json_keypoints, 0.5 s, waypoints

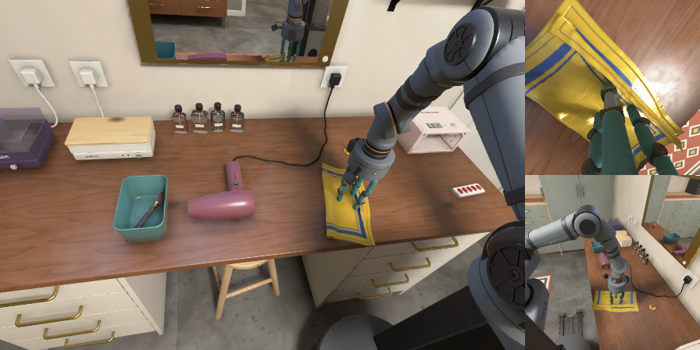R 136 -419 17, -4 0 -100, -97 24 4, 44. Base. Camera 552 8 645, -20 -64 -74, -98 18 11
{"arm": {"points": [140.7, -418.5, 136.5, 166.8, -426.6, 15.3, 104.6, -411.4, 17.8]}, "base": [0.0, 0.0, 0.000]}

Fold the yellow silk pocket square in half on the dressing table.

{"arm": {"points": [119.8, -413.3, 129.4, 178.0, -428.0, 7.3, 53.4, -398.0, 11.7]}}
